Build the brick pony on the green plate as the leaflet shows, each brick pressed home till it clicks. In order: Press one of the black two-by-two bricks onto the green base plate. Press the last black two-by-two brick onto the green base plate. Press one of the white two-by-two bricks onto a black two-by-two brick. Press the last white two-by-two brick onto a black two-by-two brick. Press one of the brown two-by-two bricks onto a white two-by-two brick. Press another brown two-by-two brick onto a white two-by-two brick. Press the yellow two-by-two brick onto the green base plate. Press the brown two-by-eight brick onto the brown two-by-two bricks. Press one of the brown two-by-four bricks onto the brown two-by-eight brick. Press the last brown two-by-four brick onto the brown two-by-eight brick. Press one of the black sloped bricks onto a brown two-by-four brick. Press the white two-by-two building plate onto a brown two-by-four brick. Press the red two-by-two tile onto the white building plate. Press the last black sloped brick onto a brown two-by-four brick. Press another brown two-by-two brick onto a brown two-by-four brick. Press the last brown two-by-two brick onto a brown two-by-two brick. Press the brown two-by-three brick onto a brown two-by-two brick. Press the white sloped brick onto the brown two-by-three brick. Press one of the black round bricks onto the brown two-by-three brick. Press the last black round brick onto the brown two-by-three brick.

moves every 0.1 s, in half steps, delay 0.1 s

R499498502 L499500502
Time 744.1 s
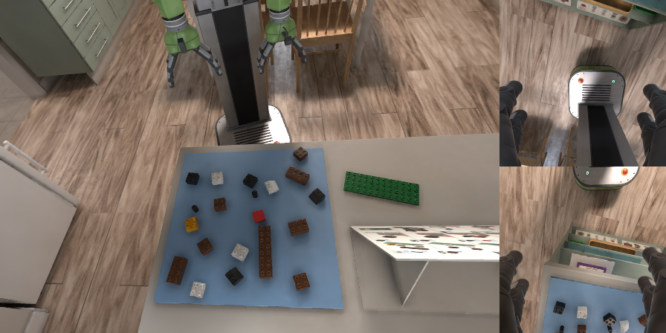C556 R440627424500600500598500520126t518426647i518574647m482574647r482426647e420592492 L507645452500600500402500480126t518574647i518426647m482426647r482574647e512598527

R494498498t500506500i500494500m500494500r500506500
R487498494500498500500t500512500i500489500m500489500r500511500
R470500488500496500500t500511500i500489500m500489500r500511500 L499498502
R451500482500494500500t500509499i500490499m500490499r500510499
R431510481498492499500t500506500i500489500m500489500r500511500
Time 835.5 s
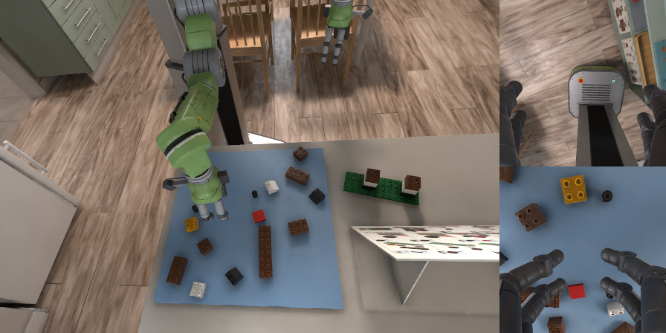C556 R452653325501600500486500599039t518472646i518528647m482528646r482472646e453607399 L554645462500600500457500410126t518574647i518426647m482426647r482574647e497600511

R412510482498486501500
R429514487498488501500
R446518491499490502500
R468518495
R484512498
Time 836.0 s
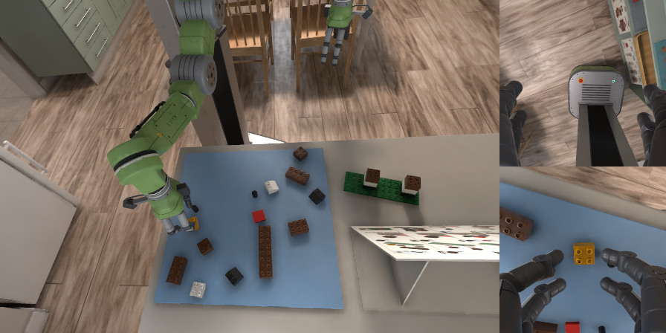C556 R432658320500600501475499597039t518472646i518528647m482528646r482472646e449606394 L554645462500600500457500410126t518574647i518426647m482426647r482574647e497600511

R496506501
R499500502
hold
hold
hold
R497510503498500499500
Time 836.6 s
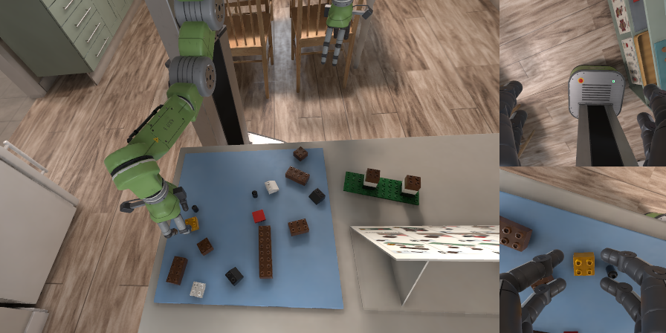C556 R431659320500600500475500597039t518472646i518528647m482528646r482472646e448607394 L554645462500600500457500410126t518574647i518426647m482426647r482574647e497600511

R495524505
R496530505
R498530501
R499524502
R499516504
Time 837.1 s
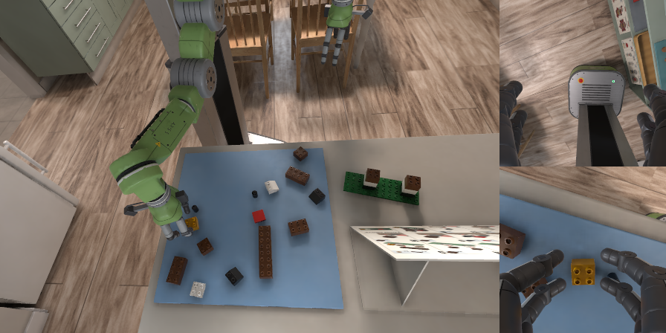C556 R431666320500600500475500597039t518472646i518528647m482528646r482472646e448609395 L554645462500600500457500410126t518574647i518426647m482426647r482574647e497600511

R499508504
hold
hold
hold
hold
Rm500490500r500508500
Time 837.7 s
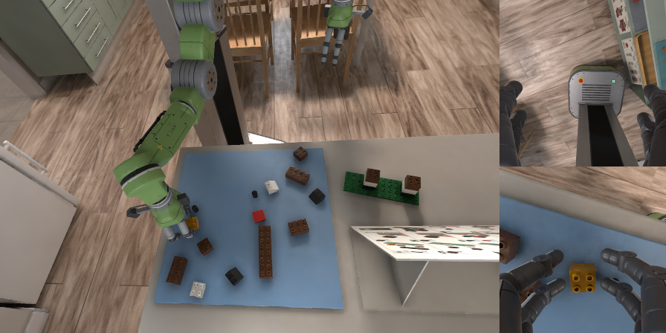C556 R431668320500600500475500597039t518472646i518528647m482528646r482472646e448610396 L554645462500600500457500410126t518574647i518426647m482426647r482574647e497600511

Rm500485497r500514498
Rm500483495r500517495
Rm500484494r500517494
Rm500484493r500516493
hold
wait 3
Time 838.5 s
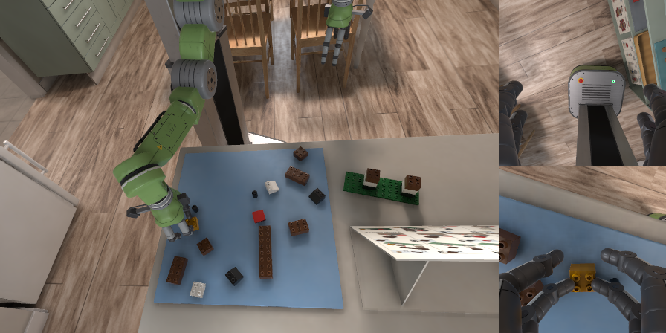C556 R431668321500600499475501597039t518472646i518528647m482517645r482482645e448610396 L554645462500600500457500410126t518574647i518426647m482426647r482574647e497600511

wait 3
R499500504
hold
hold
R501490502
R503476503
R511454505500502500500
R525440509500504500500
R550434514500506500500
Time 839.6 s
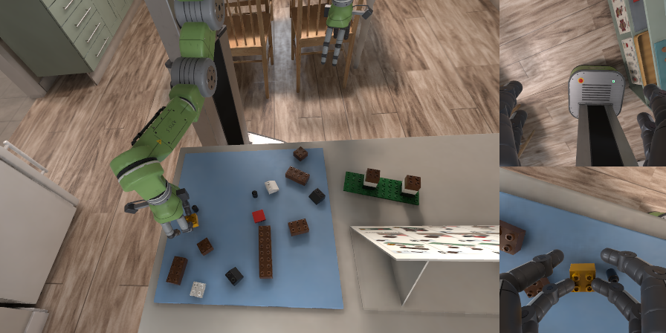C556 R433660321500600499476501597039t518472646i518528647m482517645r482482645e449608396 L554645462500600500457500410126t518574647i518426647m482426647r482574647e497600511

R575440521500510500500
R595454524500514500500
R604470529502516499500
R606486529502516499500
R606494529501516498500
